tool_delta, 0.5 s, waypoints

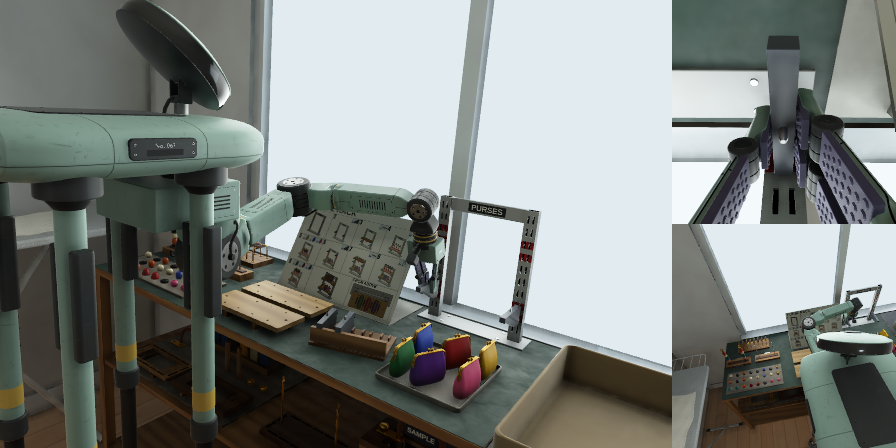R 282 466 1327, 20 95 25, -79 0 62, 13. Base. Camera 1354, 1 23 97, 100 -6 0

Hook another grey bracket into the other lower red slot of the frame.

R503500510500500500487 B501500500
